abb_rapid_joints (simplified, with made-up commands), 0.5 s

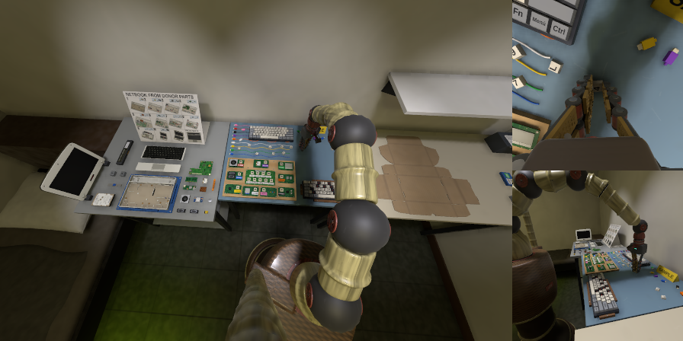R joints -19 46 28 58 1 47 -30, 716 240 26, 0 1 -100, 75 -66 -1, 15. Torso joints 249. Base. Camera 36 224 919, 40 20 -90, 46 -89 0
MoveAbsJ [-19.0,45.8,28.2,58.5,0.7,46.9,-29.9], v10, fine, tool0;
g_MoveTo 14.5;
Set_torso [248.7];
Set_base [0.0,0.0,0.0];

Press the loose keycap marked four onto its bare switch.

MoveAbsJ [-19.1,45.0,28.1,58.9,0.4,47.5,-29.4], v20, fine, tool0;
g_MoveTo 9.7;
Set_base [0.1,0.0,0.0];
